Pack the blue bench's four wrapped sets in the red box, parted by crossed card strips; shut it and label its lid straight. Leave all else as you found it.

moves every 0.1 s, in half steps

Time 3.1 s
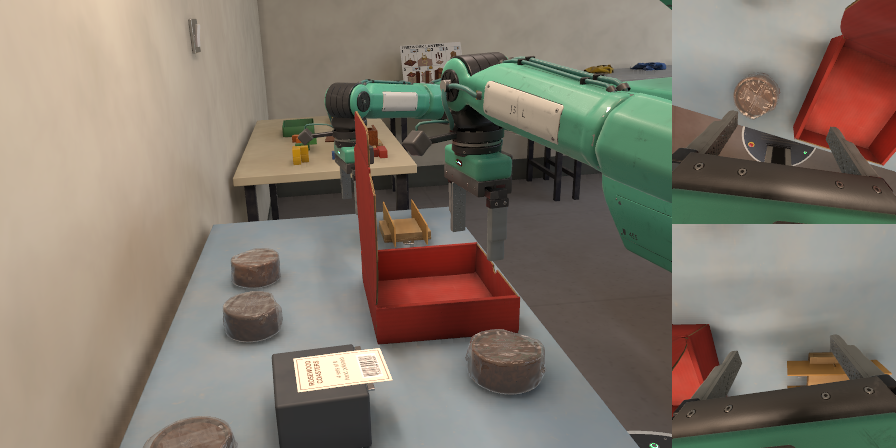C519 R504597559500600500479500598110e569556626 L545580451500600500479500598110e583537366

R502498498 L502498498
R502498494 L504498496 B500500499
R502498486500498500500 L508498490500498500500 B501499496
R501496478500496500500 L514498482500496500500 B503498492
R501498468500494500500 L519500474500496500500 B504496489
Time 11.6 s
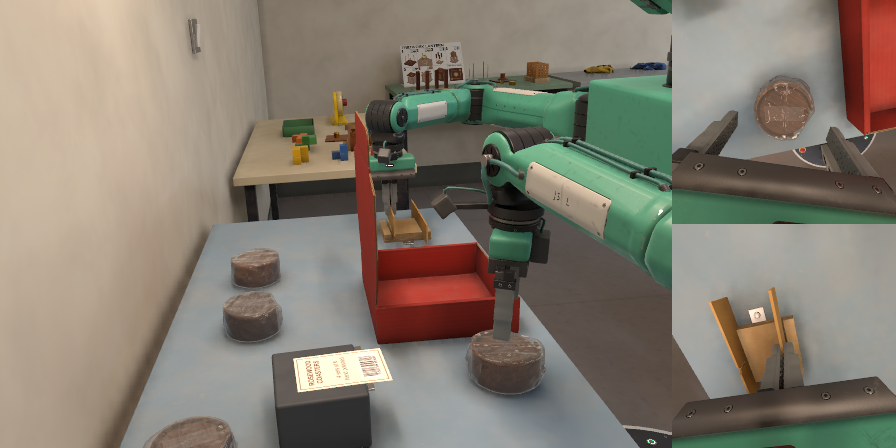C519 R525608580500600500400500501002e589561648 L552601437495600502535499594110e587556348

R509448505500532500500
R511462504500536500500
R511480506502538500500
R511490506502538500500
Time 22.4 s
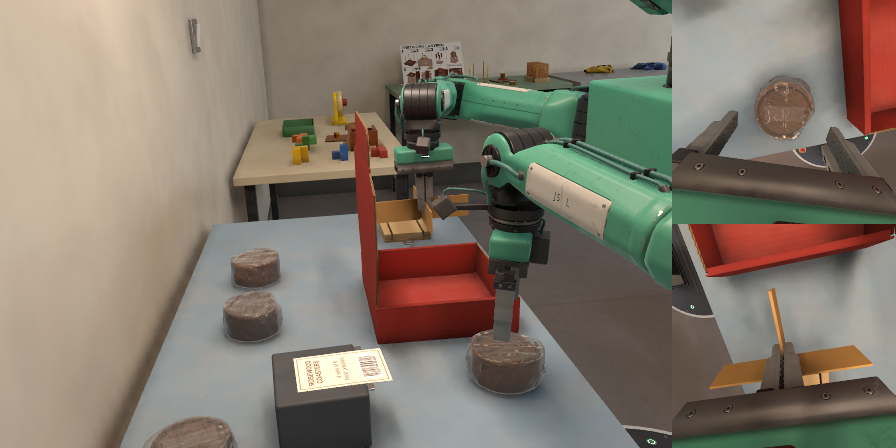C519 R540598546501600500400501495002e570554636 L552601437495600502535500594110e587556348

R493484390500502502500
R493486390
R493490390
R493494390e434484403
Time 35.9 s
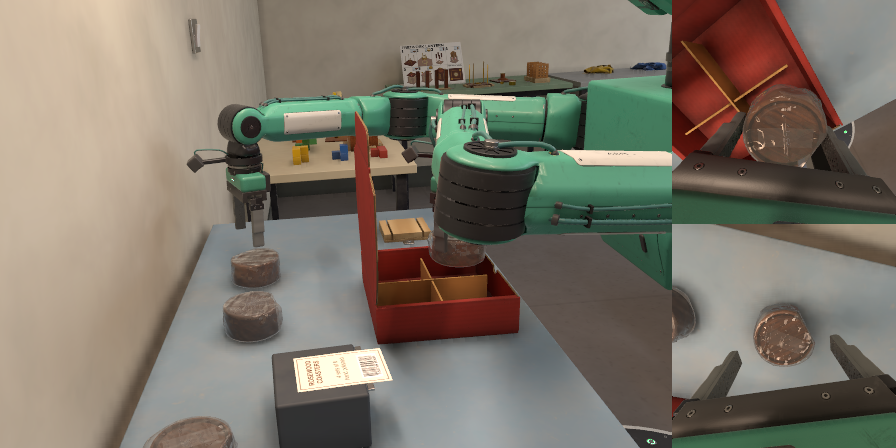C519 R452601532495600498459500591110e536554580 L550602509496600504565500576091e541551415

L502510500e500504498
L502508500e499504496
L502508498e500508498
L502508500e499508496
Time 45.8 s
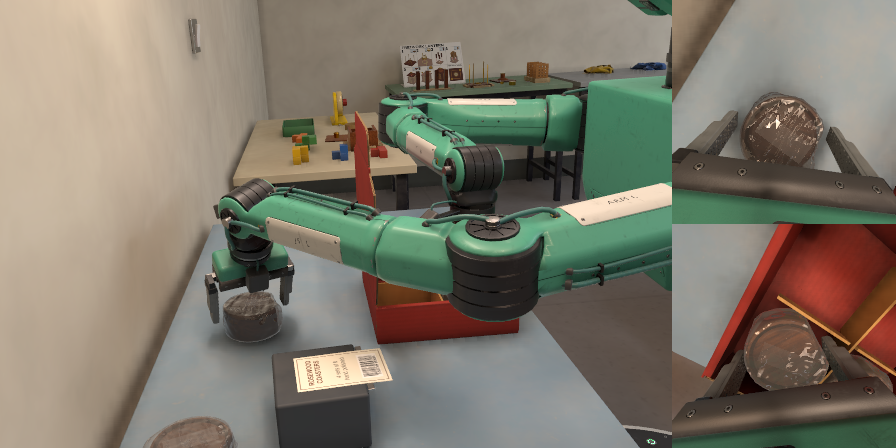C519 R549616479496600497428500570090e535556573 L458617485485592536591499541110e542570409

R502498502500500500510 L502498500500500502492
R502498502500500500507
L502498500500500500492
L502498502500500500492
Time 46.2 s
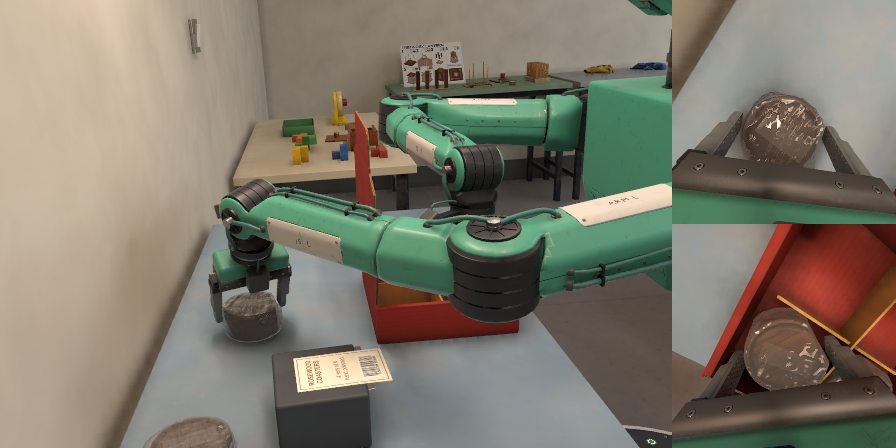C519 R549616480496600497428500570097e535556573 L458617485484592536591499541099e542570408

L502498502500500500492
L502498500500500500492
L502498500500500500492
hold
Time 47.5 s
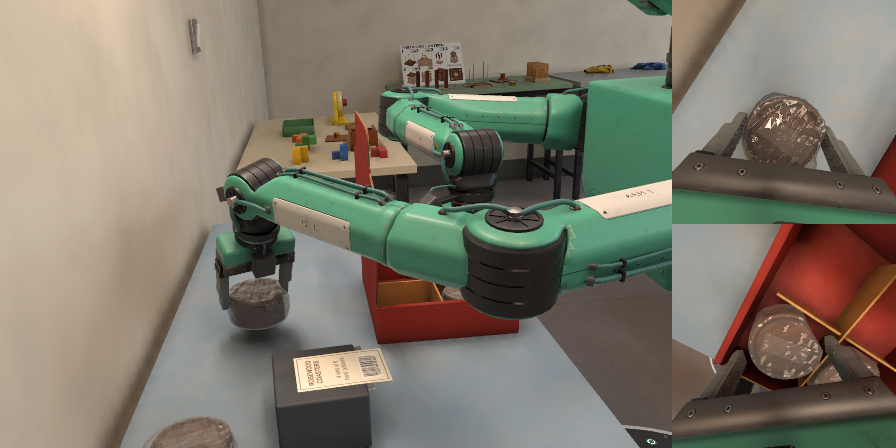C519 R549608480498600496430501571097e535553574 L463606475483592535590500544089e544565400

R496454527494518489500e509486543 L552442419500492500500
R494470539493526483492 L558452418500492500500
R493478546493530479495 L564460419500492498500
R495480545493530479494 L571464422500494498500
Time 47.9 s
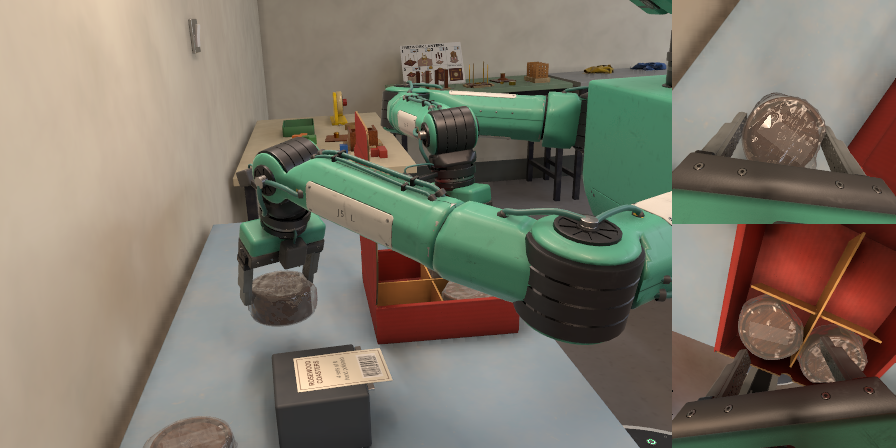C519 R547602488509599490446513583082e538552585 L475597458481592534587500549089e554562380

R497480545493530479500 L577466425500494500500
R499478545493530479495 L584468428500492500500
R497478547493532479500 L589472436500492500500
R497478547493530479495 L594478443500492498500e570488432
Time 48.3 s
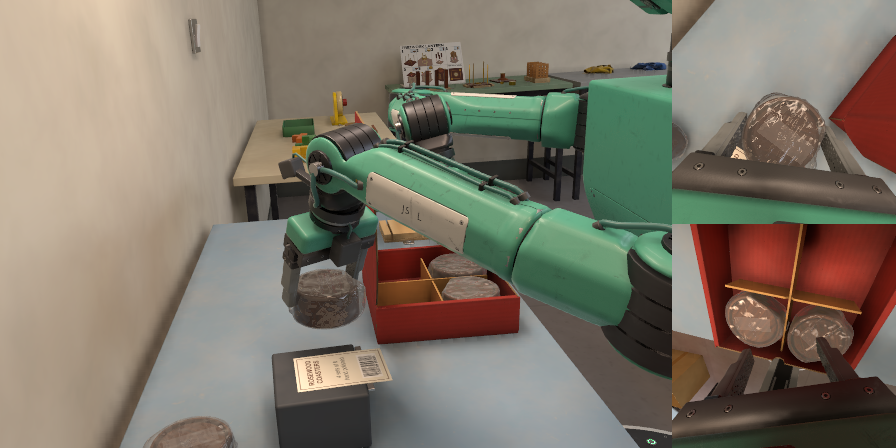C519 R546598498521596481469525592072e542555599 L492591443478592533584500554089e568561363

R499480547493530479500 L600484454500492498500e573492436
R499480547493530479496 L604486468500492500500e569496447
R499478545491530479500 L606490490500494500500e562494456
R499478547491530479495 L605496514500494498500
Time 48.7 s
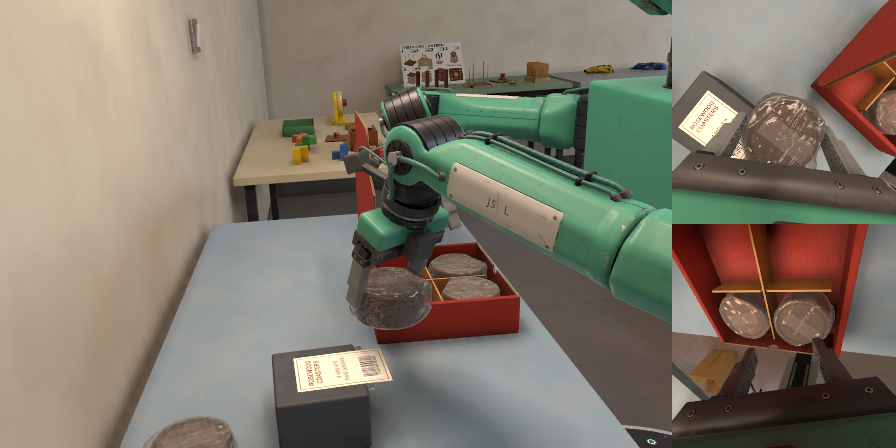C519 R546593507530590469494534594063e549558612 L514589438477592532581500559089e583559350

R499478547493530479500 L594502544500492498500
R495480545493530479495 L579506569500492500500
R493480546493532479500 L559508590500492500500
R493478546493530479496 L540508599500492500500
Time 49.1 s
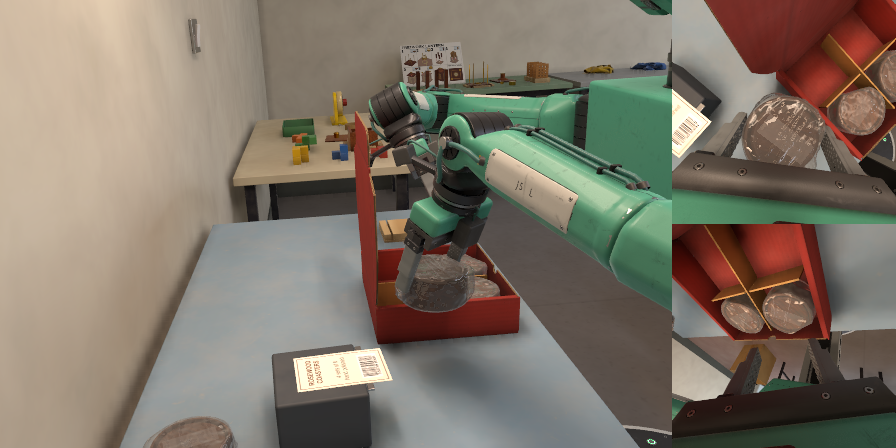C519 R544589517535583457521538590054e558561624 L528591453475592530577500564089e582558351

R491478544493530479500 L523508608500492500500e417490566
R488478542493530479495 L509508610500494500500e413488576
R486476541493530481500 L499508609500494500500e414490584
R484476539491530481496 L493508608502492500500e419494591
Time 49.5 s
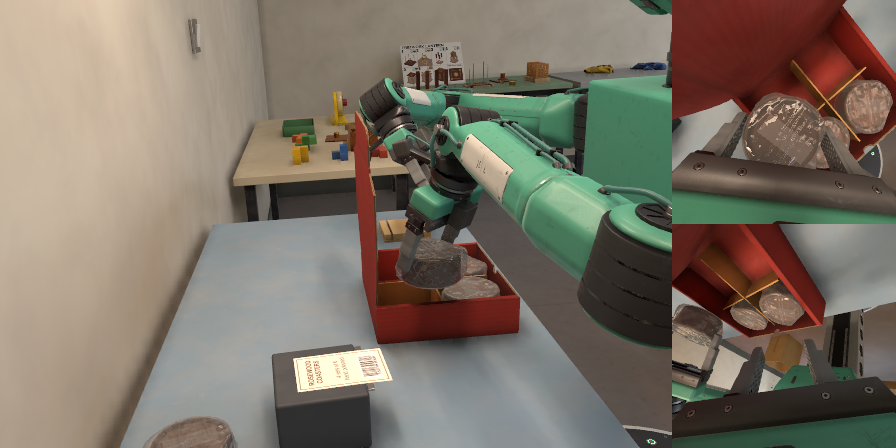C519 R541584526536575444545538581045e567562634 L530594476474592529573500568089e564556367

R481476537491530479500 L484508608502492500500e426496595
R478476538493530479495 L480508606500492502500
R475476534493530479500 L474510605500492502500
R473476533493530479500 L473512599500492500500
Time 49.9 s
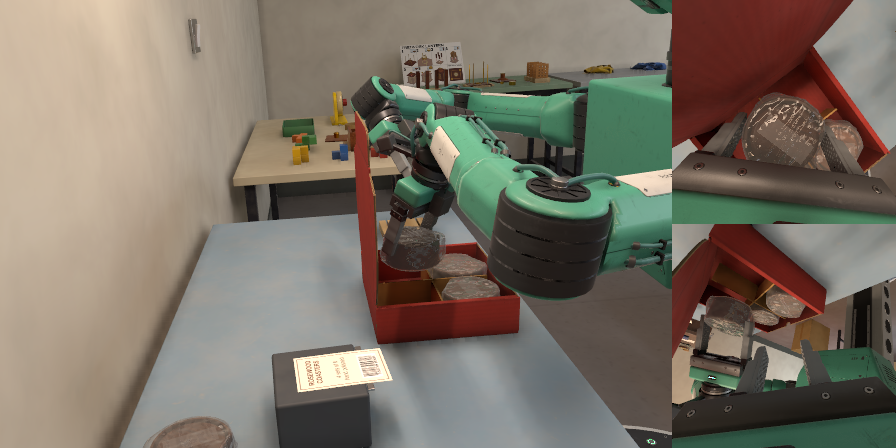C519 R536580534534565432567534566040e575563640 L525596499472592527569500572089e549555388

R471474533493530479500 L476510581500494500500
R468474531493532479500 L482506555
R466474528493532481500 L492502526502498502500
R464476528493530481500
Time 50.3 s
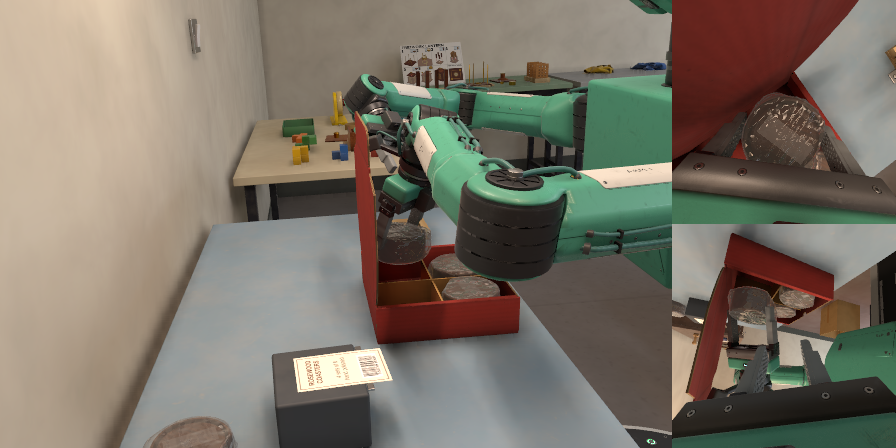C519 R528575541526557422585525547040e582563644 L522598509471592527567500574089e544556402

R464476526491530479500
R462476526491530479500
R459478525493530479500e511492508
R458478519493530481500 Le500494502
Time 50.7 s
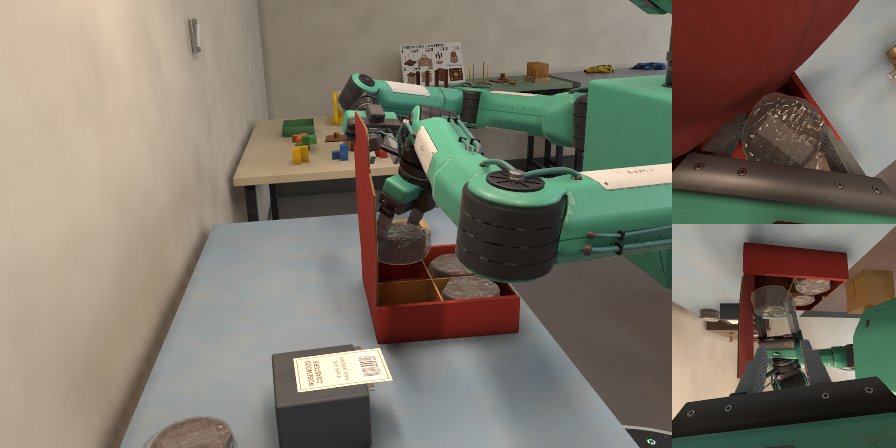C519 R520570547516548414596513525040e585563647 L522598509471592527567499574089e544556401

R456478517493530481500 L502496498
R458480517493528481500
R468484513494522485500
R481488507496516490500
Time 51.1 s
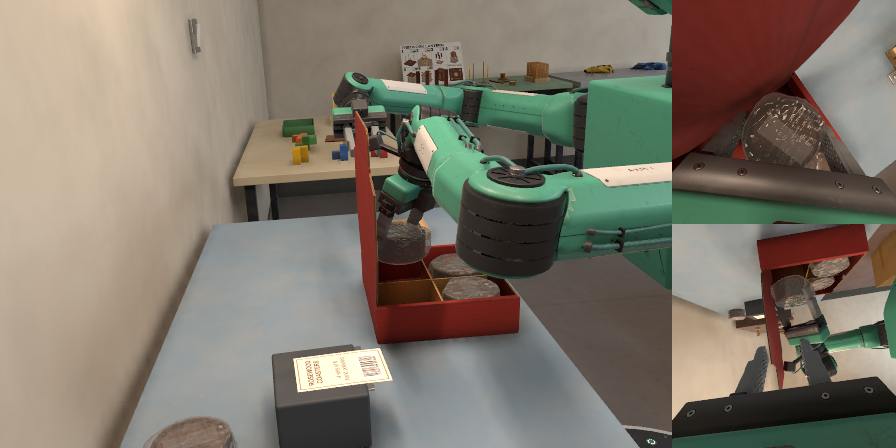C519 R511567550506542410600501507040e587562647 L522598509471592527567499574089e544555401

R492492501
R500496498
R502498498500500500500
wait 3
R503498495 L501496496
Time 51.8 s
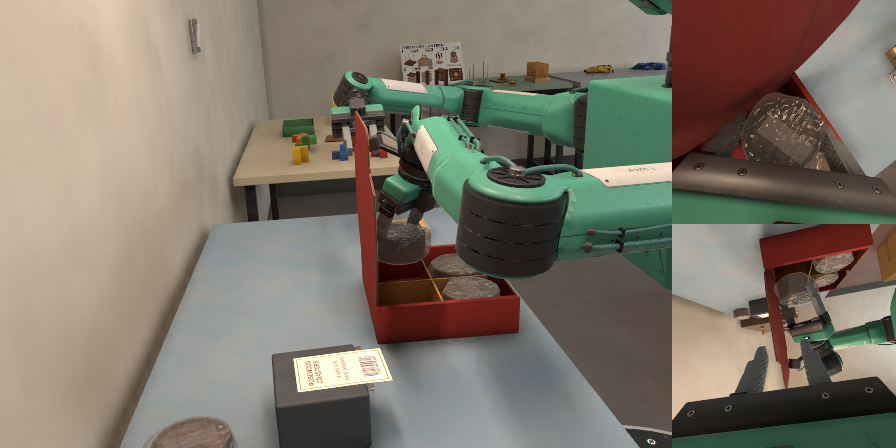C519 R510566551504542409600500505040e587562648 L522598509471592527567499574089e544555401

R505498493
L503498495
hold
L502498498
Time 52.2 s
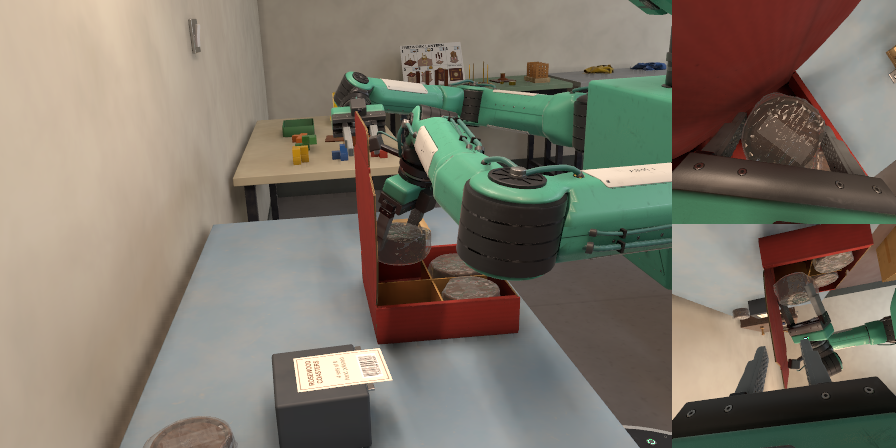C519 R511566550504542409600500505040e587562648 L522598509471592527567499574089e544555401

hold
hold
L500502500500496500500
L500506502500492500500
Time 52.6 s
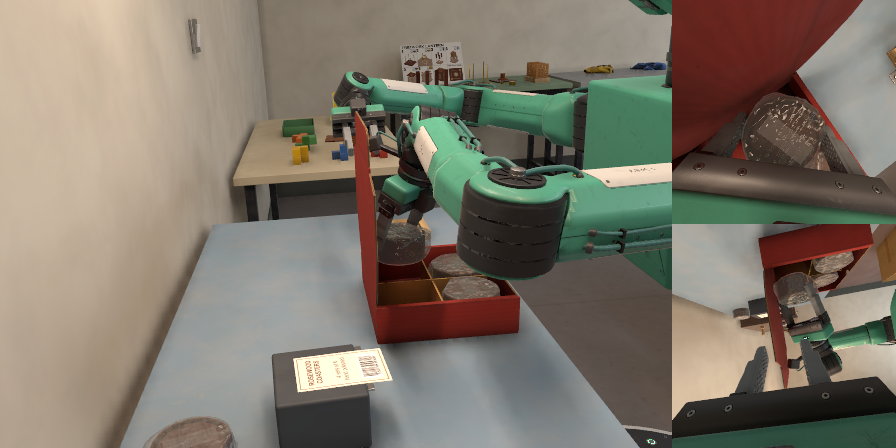C519 R511566550504542409600500505040e587562648 L521598509471592527566499575089e544555401

L500508502
L502508500
L504508497
L504508497
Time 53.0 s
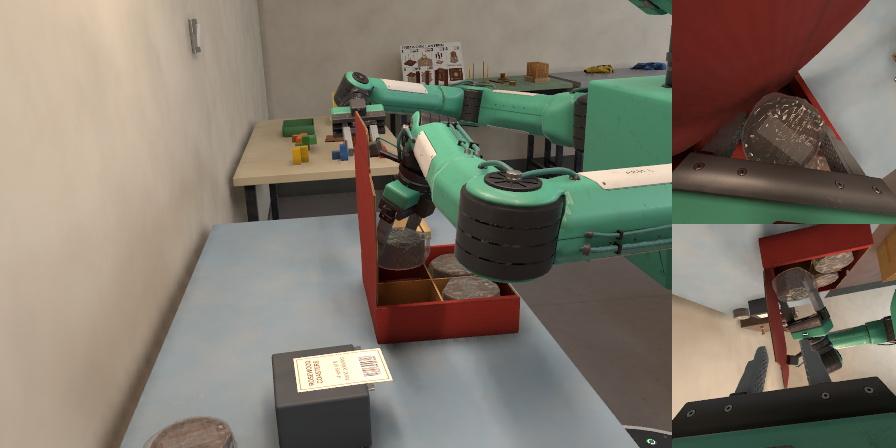C519 R511566550504542409600500505040e587562648 L521601509470592526564499576089e544557402

L502508498
L502508498
L502510498
L504510497
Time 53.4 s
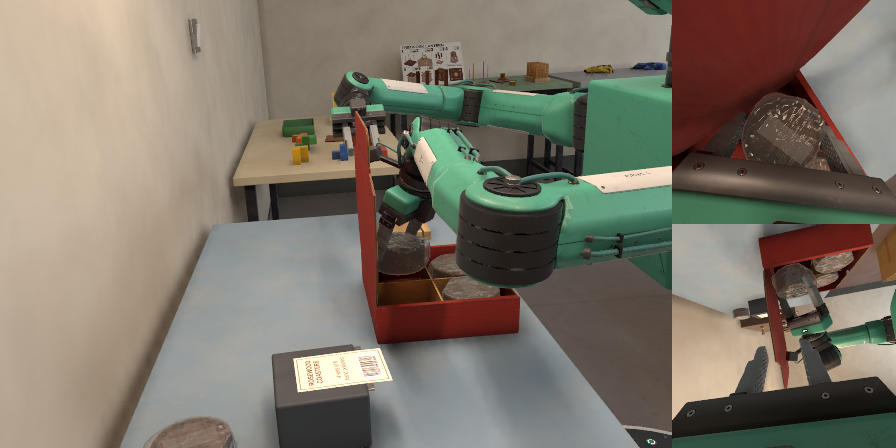C519 R511566550504542409600500505040e587562648 L521603509470592526565499576089e544558402

L504510497
hold
L502500500
hold
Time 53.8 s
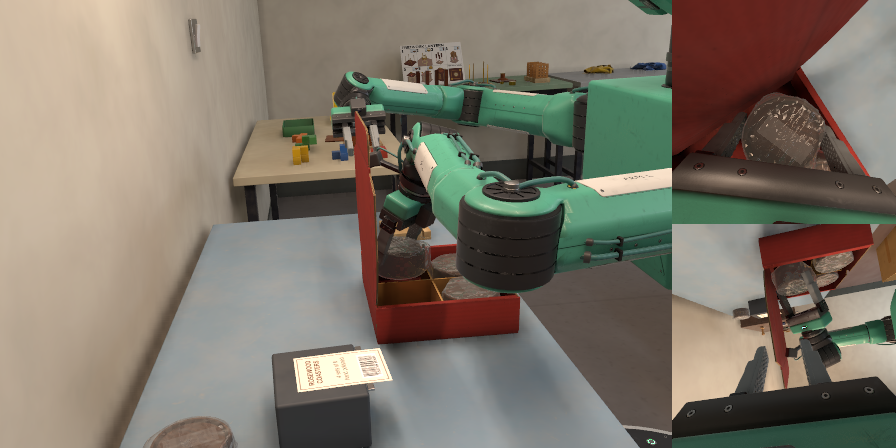C519 R511566550504542409600500505040e587562648 L521605509470592526565499576089e543559402

hold
L502506498
L502518498
L502532498
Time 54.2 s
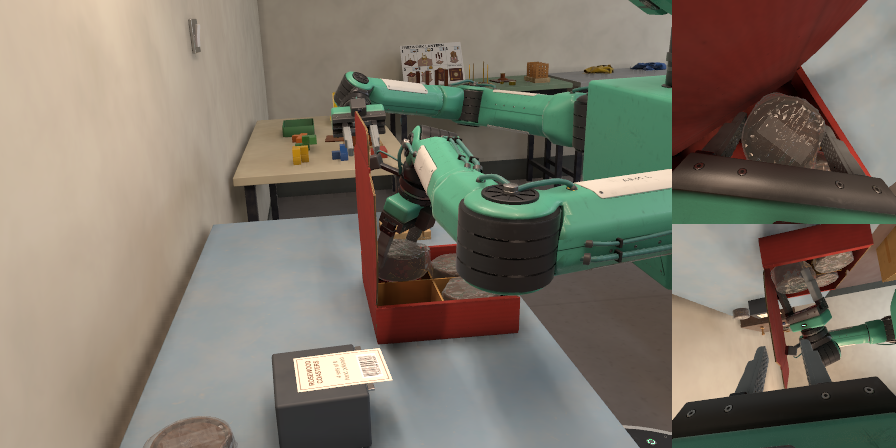C519 R511566550504542409600500505040e587562648 L521607509470592526565499576089e543560402

L502540498
L504536497
L504526497
hold
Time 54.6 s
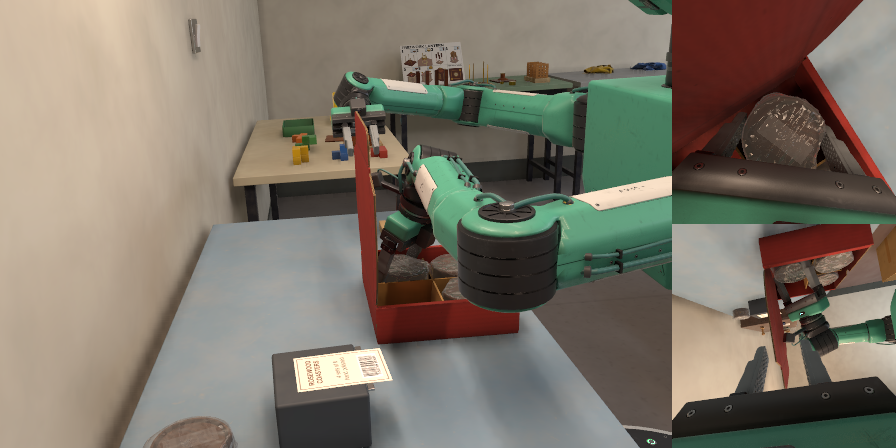C519 R511566550504542409600500505040e587562648 L521615509470592526565499576089e544565401

L502502500500500500510
L502498500500500500507
hold
L502498498
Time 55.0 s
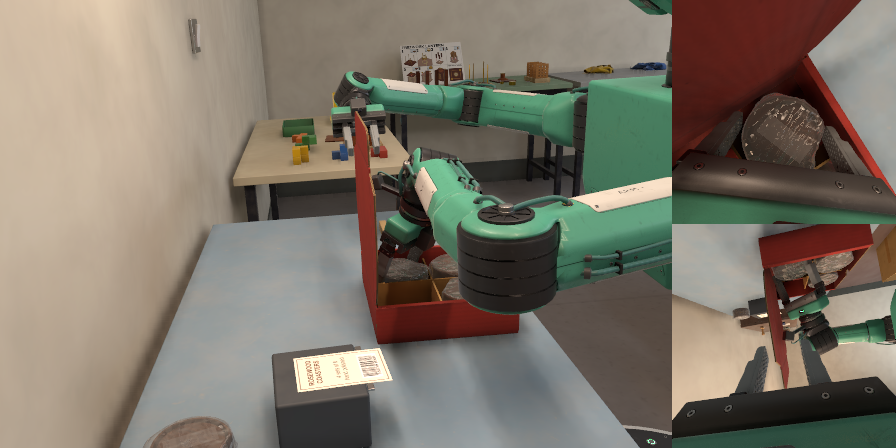C519 R511566550504542409600500505040e587562648 L521615509470592526565499576099e544565402

L502496498
Re494502499 L502482498e500484500
L501466496
L506450485500498500500
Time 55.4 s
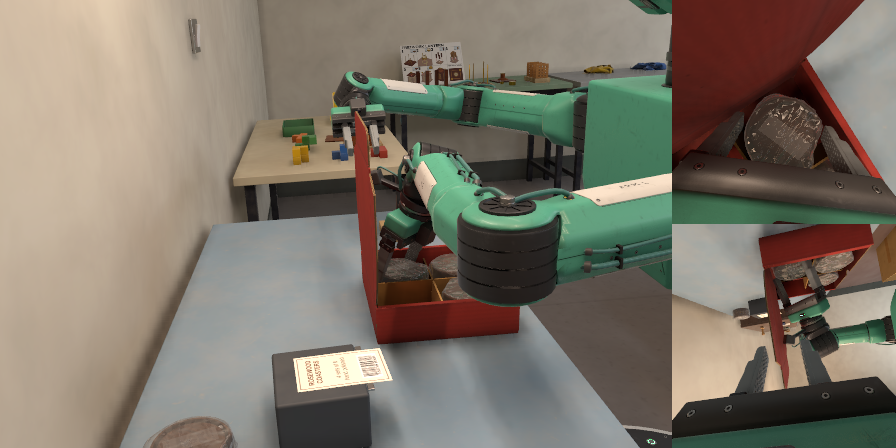C519 R511566550504542409600500505040e587562647 L521612509470592526565499576096e544562401

L513444468500496500505
L522454436500492500500
L528468409500486498500
L528478392500484498500e546488408
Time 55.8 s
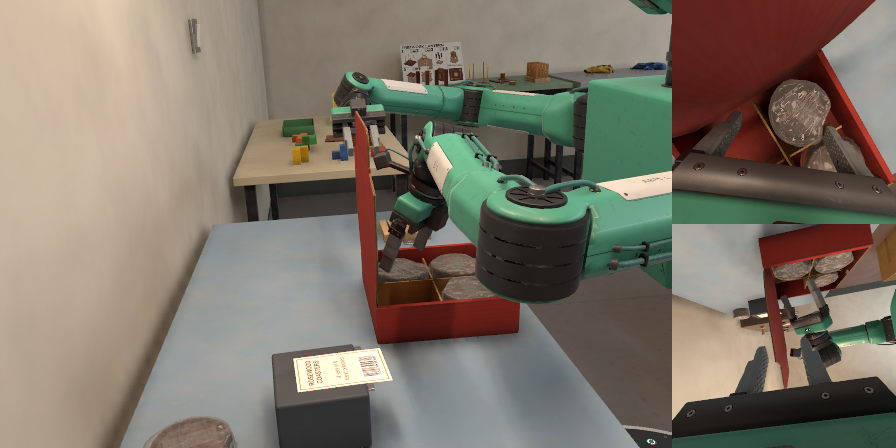C519 R511566550504542409600500505040e587562647 L525603497469592524560499580101e548558391

L525480389500484498500e554488407
L517482390498484498500e559490410
L509482389498484498505
L501484389500484498500
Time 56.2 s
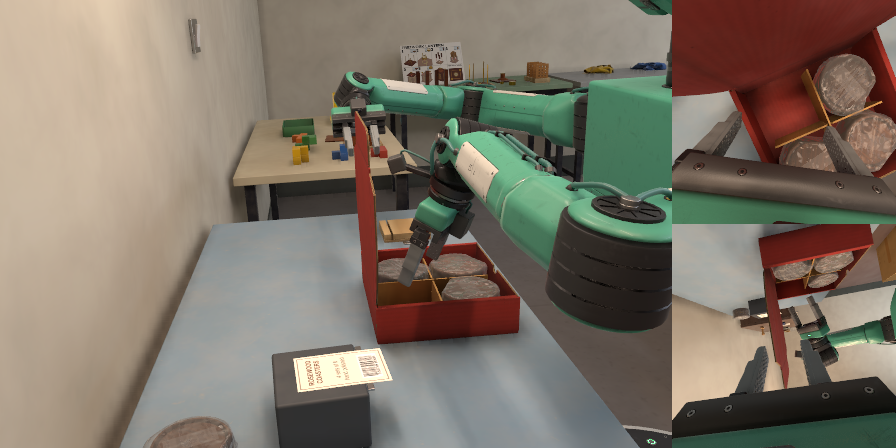C519 R511567550504542409600500505040e587562648 L528599474468593520550499586102e561556371

L491486388499484496500
L479488390499486496500
L469490393498484498500
L460492399498484498500e557502453
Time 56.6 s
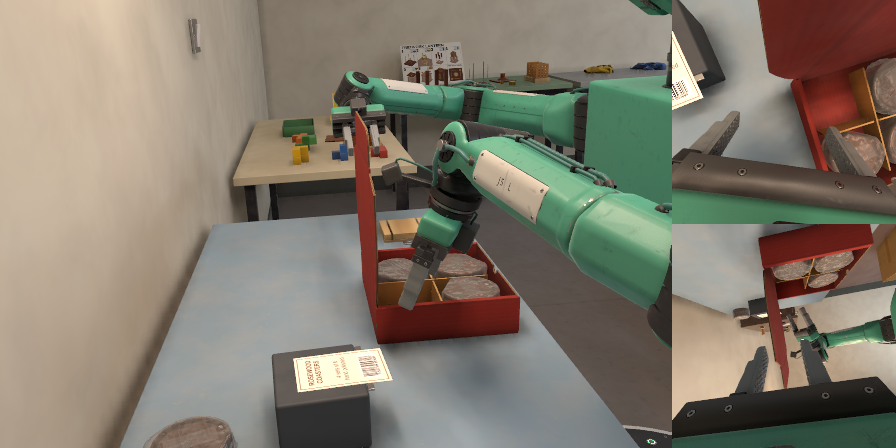C519 R511566550504542409600500505040e587562647 L524597451467593516540498592106e576557356

L450492402498484498504e547500464
L441494406500484498500e536502474
L436498411500484498500e524504484
L428498416498484498500e511500492
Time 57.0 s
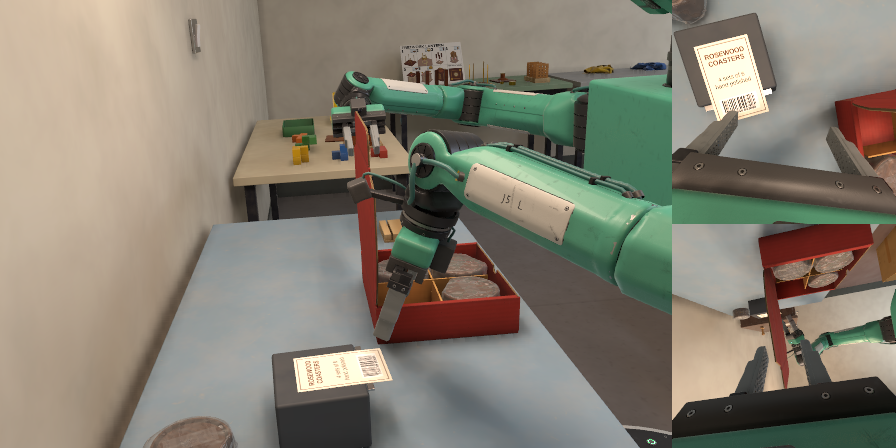C519 R511566550504542409600500505040e587562647 L511596431468594512529498596110e584557350

L425498421498484500500
L420498425498484500500
L416500430498484498500
L411502433498484498500
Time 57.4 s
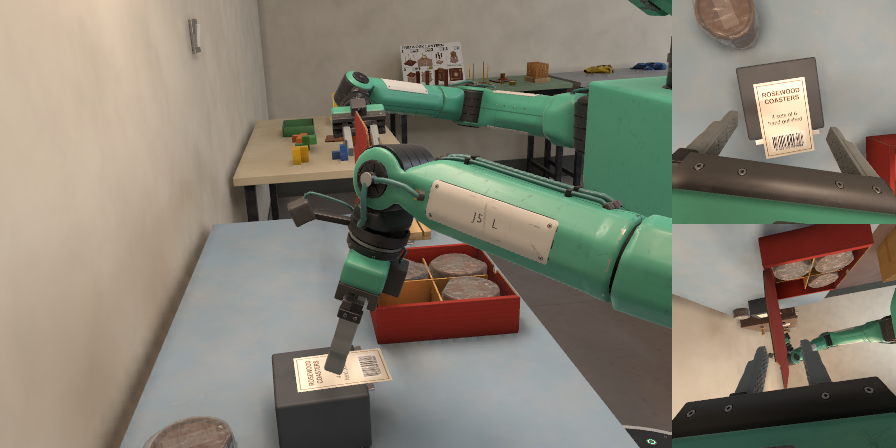C519 R511566550504542409600500505040e587562647 L494596415468594507518499598110e583558351

L408504439500486500500
R502498500 L406506444500486500500e457496533
L407506448498484500500
L404512452498484500500
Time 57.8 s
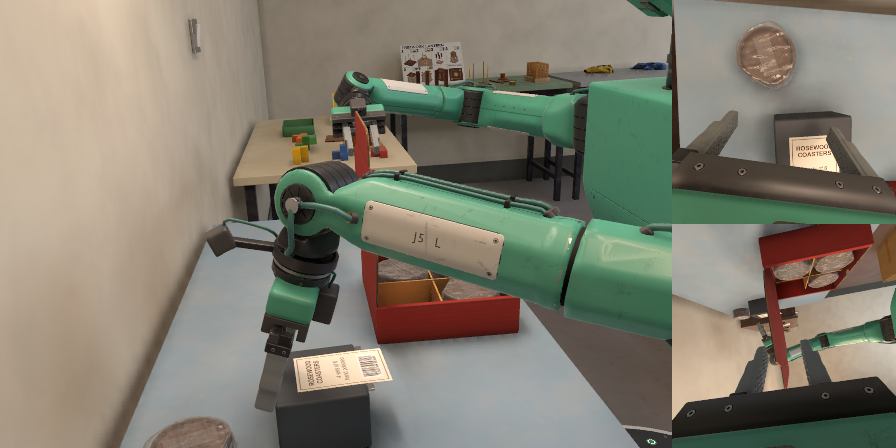C519 R511566550504542409600500505040e587563647 L474597402469595504507499600110e574558357

L407520460498484500500
L425520471498486500500
L445514482498490500500
L472506492
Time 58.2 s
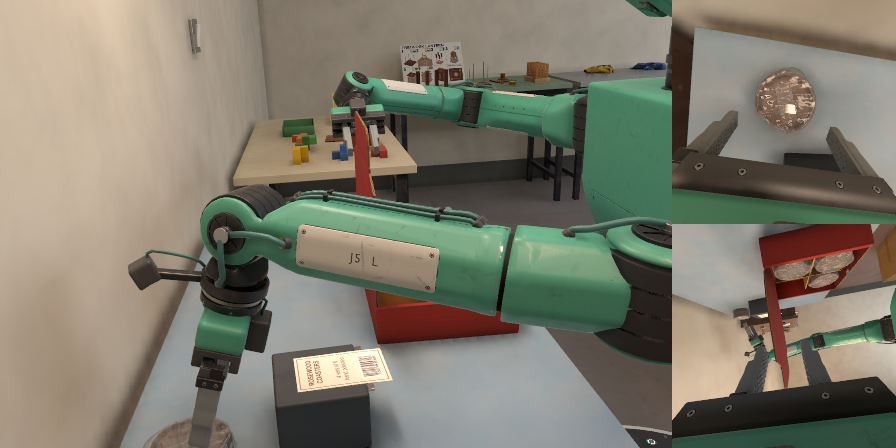C519 R511566550504542409600500505040e587563647 L458602395470595500497499600110e564559367

hold
hold
L502498500500500502500
hold
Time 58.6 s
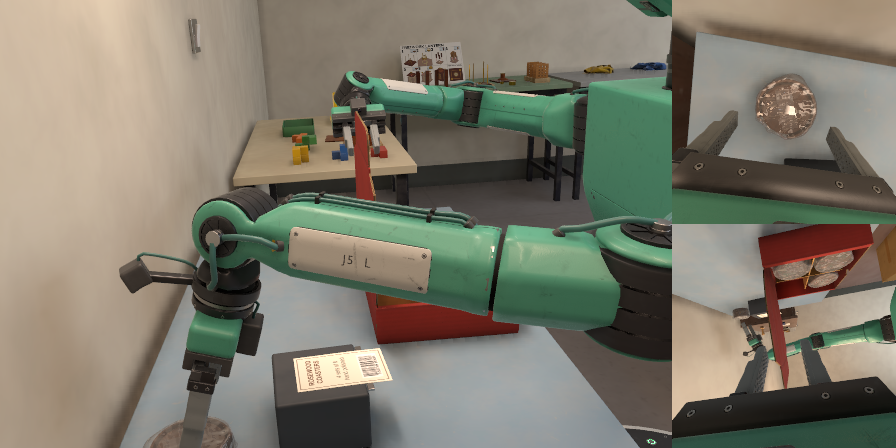C519 R511566550504542409600500505040e587563647 L457602395469595500497500600110e563559368

L500502500
L494516503
L489534506
L483548505e483518523
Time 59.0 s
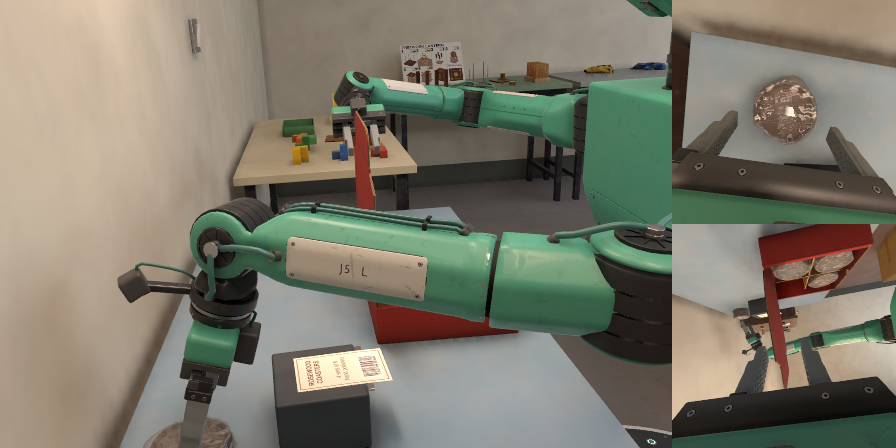C519 R511566550504542409600500505040e587563647 L455606395469595500497499600110e562561369

L482552503e483518521
L486546502
L492530499
L496512501
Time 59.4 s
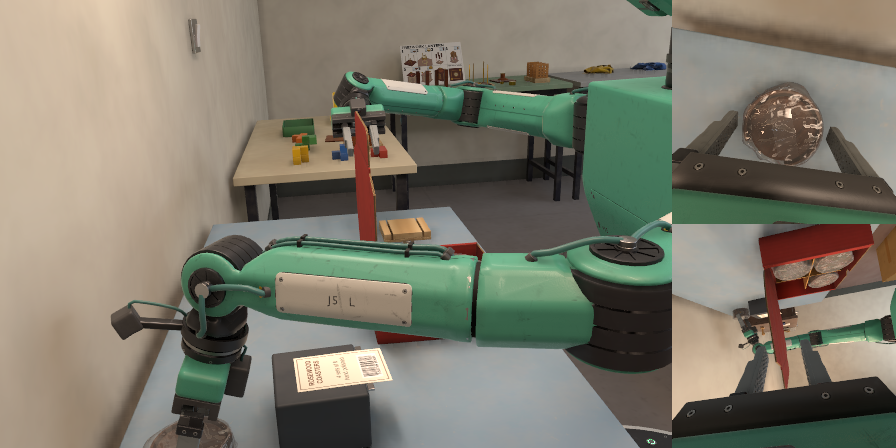C519 R511566550504542409600500505040e587563647 L452615396469595500497499600110e560565372

hold
L502498500
L504498499500500500492
hold
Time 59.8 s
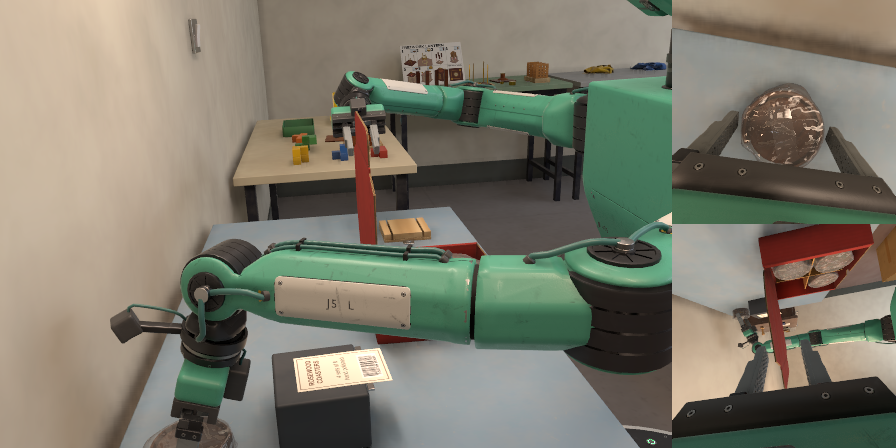C519 R511566550504542409600500505040e587562648 L452616396469595500497499600102e560565372

L502498500500500500492
hold
L502498500500500500492
hold
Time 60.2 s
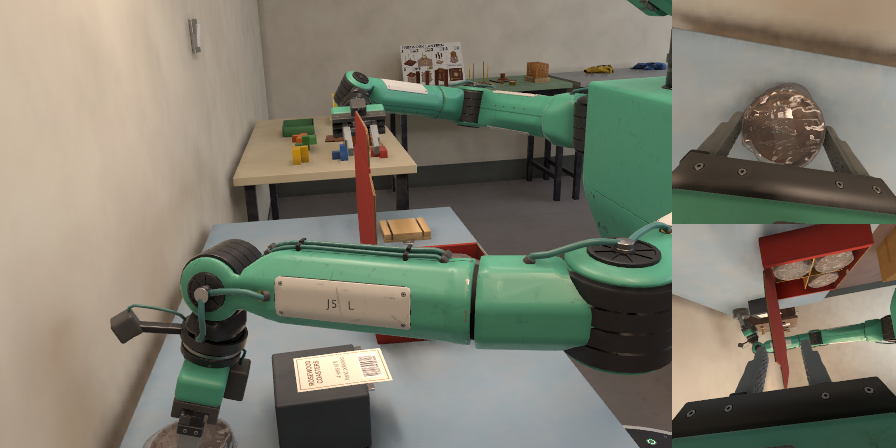C519 R511566550504542409600500505040e587562647 L452616396469595500497499600095e560565372

L502498500500500500492
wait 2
L507462509500496500500
L517424520500492500500
L533402531500486502500
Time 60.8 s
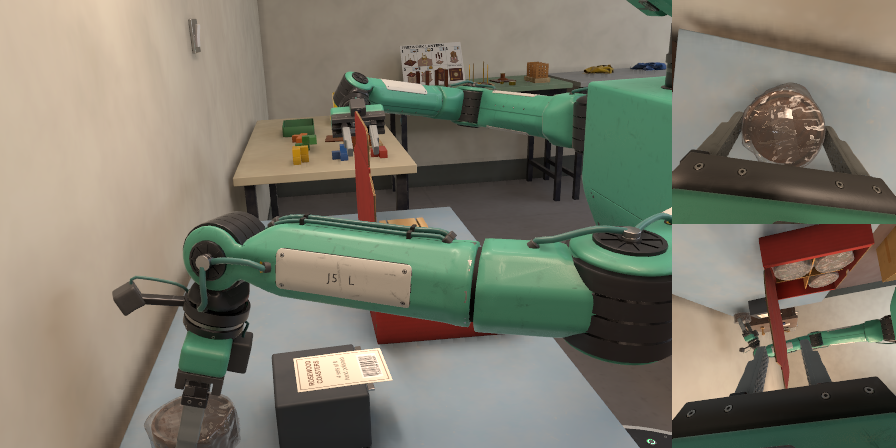C519 R511566550504542409600500505040e587563647 L454607399469595498493500600095e560562371

L549406539500484502500e516456483
L565416542500482500500
L579428542500482498500
L591446540500482500500
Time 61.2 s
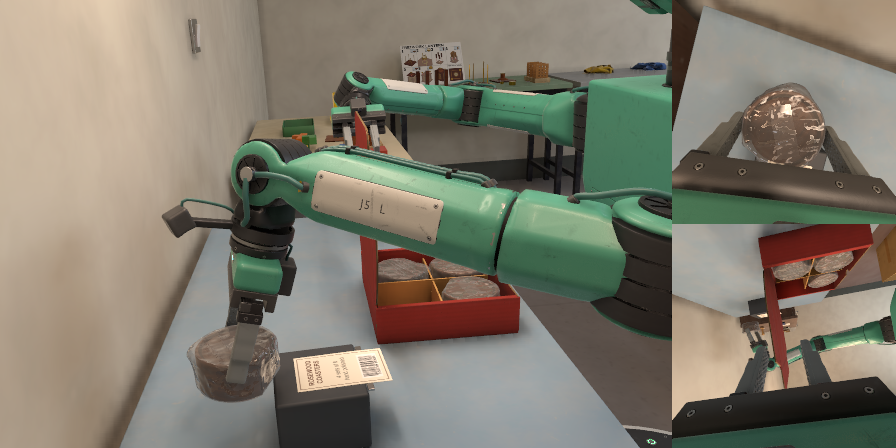C519 R511566550504542409600500505040e587562648 L468590407469595494480500598095e565554366

L599454539500484500500
L605466536500484500500e536484468
L607476538502482498500e532486473
L609488538502482498500e531492475
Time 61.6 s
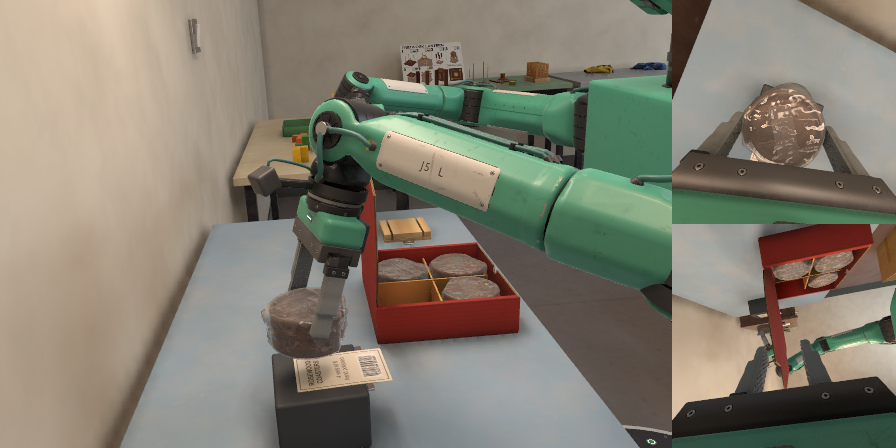C519 R511566550504542409600500505040e587562648 L489584415470595491468499595095e573551359

L609492540500482500500e525496480
L608500544500484500500e520496485
L603506549500484498500
L600512557500482498500
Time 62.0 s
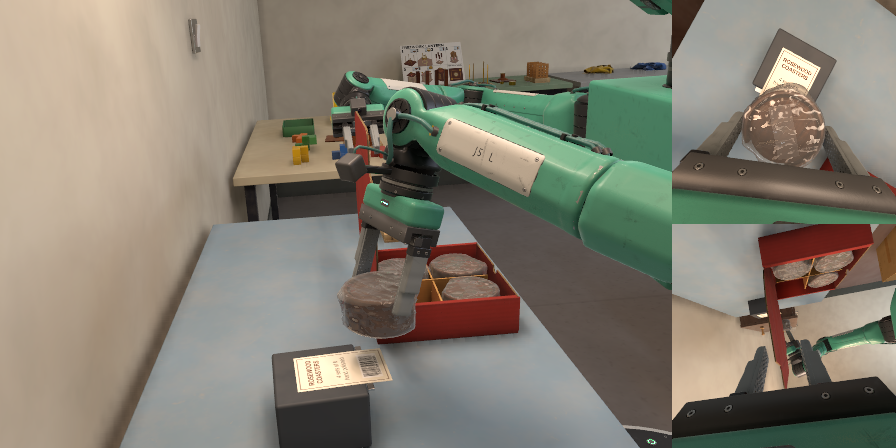C519 R511566550504542409600500505040e587562647 L511585425471595486457500590095e578550355

L593516564502482500500
L585520576502482500500
L572522586500482498500e448494544
L554524597500484498500e433486565
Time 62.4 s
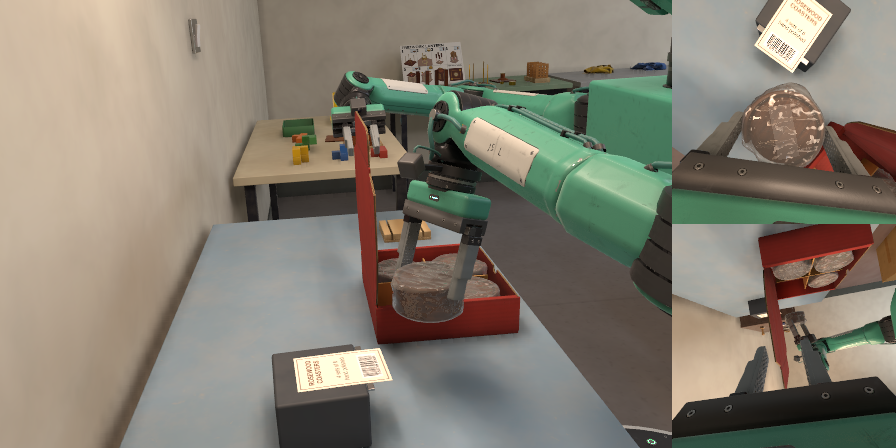C519 R511566550504542409600500505040e587562647 L527590441474595483445500584095e572549360

L536524604500484500500e429466580
L515520607500484500500e427464592
L496516606502482500500e429480600
L480516606502482500500e431496606
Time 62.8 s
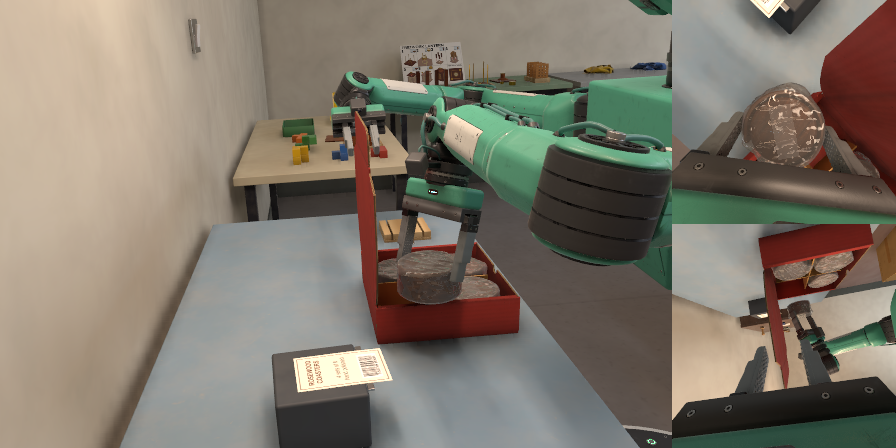C519 R511566550504542409600500505040e587562647 L529594464477595480435500576095e557543379

L469516600500484502500e439504605
L470514582500488502500e455506588
L476510556502490502500e471508563
L488504526e487506532
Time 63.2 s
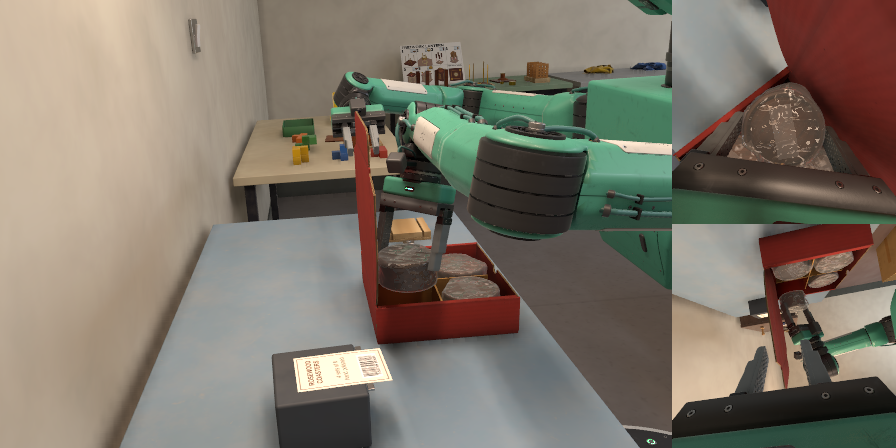C519 R511566550504542409600500505040e587562647 L523598480478595478428500570095e547544398

hold
hold
L502496498
hold
L502502498
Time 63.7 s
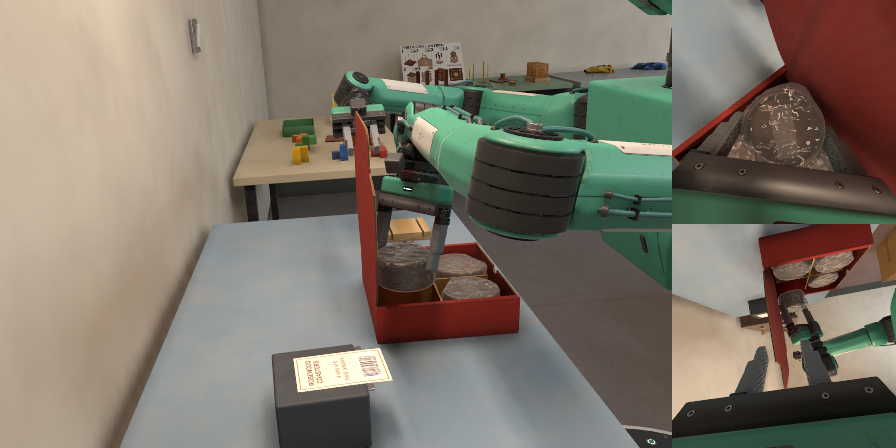C519 R511566550504542409600500505040e587562647 L523598480478595478428499570095e546544399

L501506496
L501508494
L499508494
L501510496
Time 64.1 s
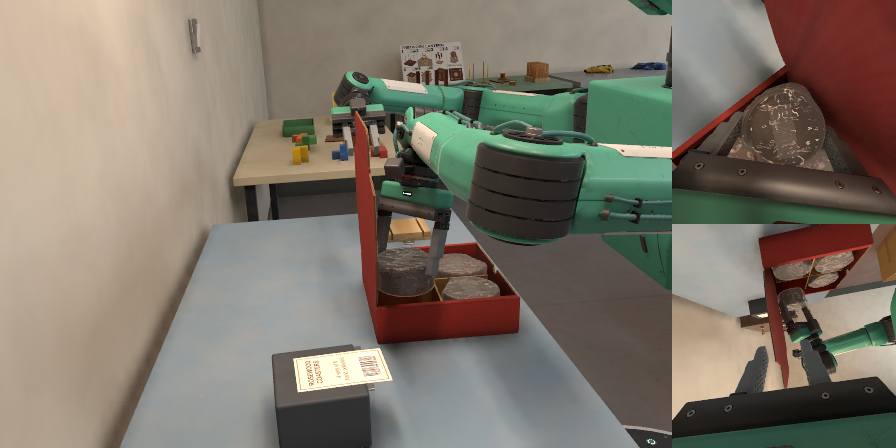C519 R511566550504542409600500505040e587562647 L523600479478595478428499570095e546545398

L502510498
L502508500
L502508500
L502508498
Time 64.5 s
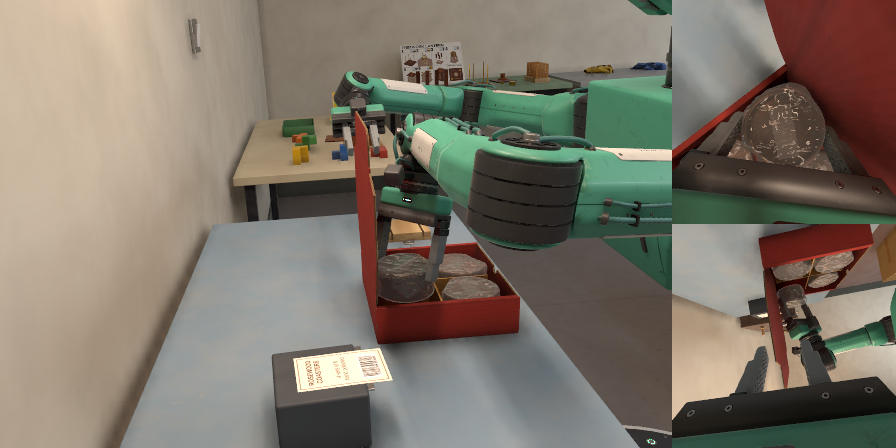C519 R511566550504542409600500505040e587562647 L523602479478595478428499570095e546547398

L502510498
L502508498
L504508499
L504508499
